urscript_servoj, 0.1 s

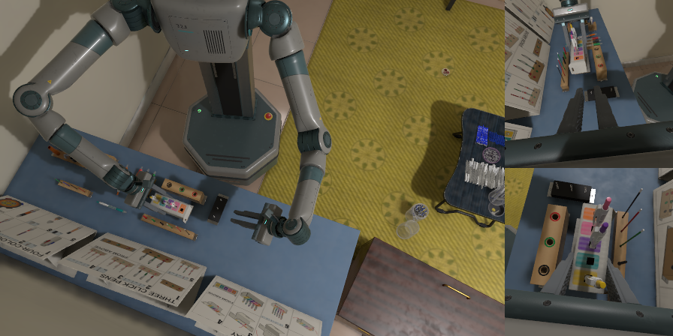R joints 90 38 -123 98 -83 30 -23, 622 -130 63, 12 46 -88, 97 -25 0, 52. L joints 49 25 -25 66 93 -102 100, 667 162 176, -21 -79 -57, -97 26 0, 20. Torso joints 762. Base. Camera 957 302 1552, -33 -7 -94, -11 99 -4
servoj([1.5690, 0.6610, -2.1482, 1.7108, -1.4445, 0.5267, -0.4015]) # right
rq_move(150) # right
servoj([0.8587, 0.4384, -0.4441, 1.1469, 1.6298, -1.7846, 1.7514]) # left
rq_move(215) # left
set_torso([0.762])
set_base([0.000, 0.000, 0.0000])

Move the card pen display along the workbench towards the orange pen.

servoj([1.5194, 0.6451, -2.1559, 1.6721, -1.4641, 0.4921, -0.4133]) # right
rq_move(160) # right
servoj([0.8576, 0.4383, -0.4442, 1.1469, 1.6296, -1.7843, 1.7506]) # left
set_base([0.000, 0.000, -0.0006])
